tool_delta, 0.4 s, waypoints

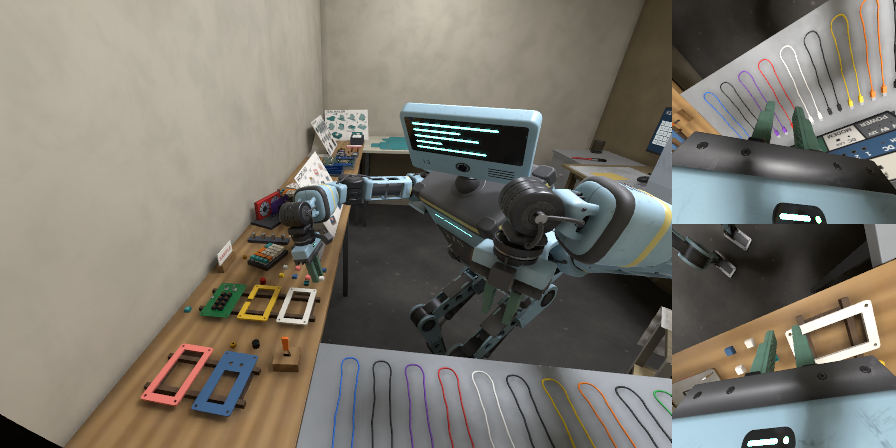R -63 567 752, 25 96 -7, -30 1 -95, 23. L 287 394 413, 1 100 1, 67 0 -74, 26. Base. Camera 645, 0 46 89, 100 1 0

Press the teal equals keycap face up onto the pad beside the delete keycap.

R492485504472520571500 L500500500
